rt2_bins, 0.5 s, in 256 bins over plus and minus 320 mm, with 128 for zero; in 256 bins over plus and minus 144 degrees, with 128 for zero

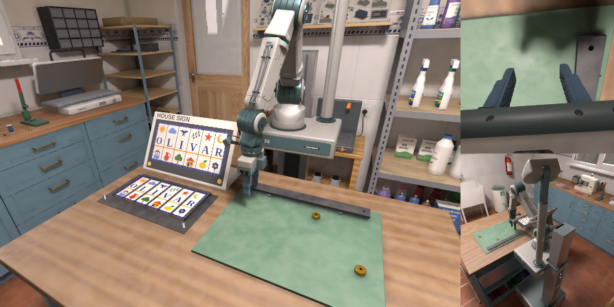R 509 -3 76, 1 0 -100, -100 2 -1, 57. Base. Camera 1161 257 531, -80 -41 -43, -44 90 -3

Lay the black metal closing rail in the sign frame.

0 105 174 128 128 128 128 123 128 128 128
